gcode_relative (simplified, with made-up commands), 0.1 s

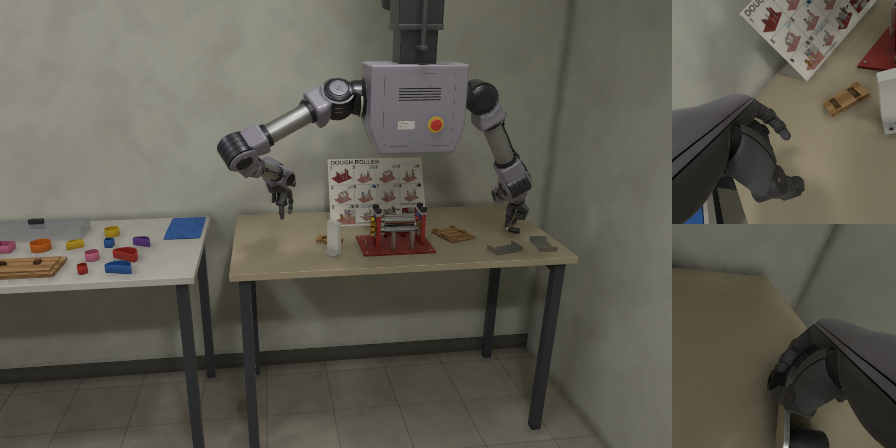R 467 -572 25, 18 16 -97, 66 -75 0, 17, tips 13 31 124, 22 62 125, 5 65 125, -11 40 60, -27 38 55. L 318 385 156, 0 0 -100, -94 34 0, 32, tips 15 -14 124, 23 -79 126, 5 -44 74, -11 -40 66, -27 -37 59. Base. Camera -1656 431 822, 93 -11 -34, -12 -99 0

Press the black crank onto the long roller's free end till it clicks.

T1 G91 G1 X0.0 Y0.0 Z8.2 A0.0 B0.0 C0.0 S2.5
T1 M100 (thumb) -0.1 -6.2 5.1
T1 M100 (index) 1.0 4.7 2.8
T1 M100 (middle) 0.0 3.8 3.0
T1 M100 (ring) 0.0 0.0 -1.0
T1 M100 (little) 0.0 1.0 -1.2
